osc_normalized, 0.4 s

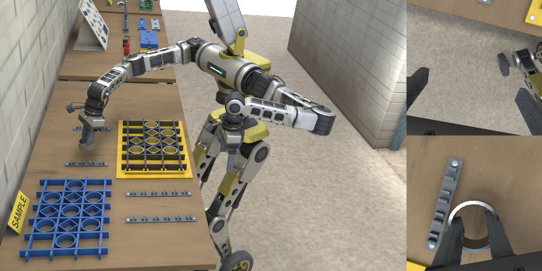R 635 -96 63, 25 0 -97, 1 -100 0, 27. L 325 345 151, 0 0 -100, -49 -87 0, 110. Base. Camera 1223 1248 975, -56 -65 -51, -79 61 10

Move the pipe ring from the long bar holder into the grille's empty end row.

[-0.304, 0.296, 0.143, 0.000, 0.000, 0.000, 0.44, 0.000, 0.000, 0.000, 0.000, 0.000, 0.000, -1.00, 0.000, 0.000, 0.000]
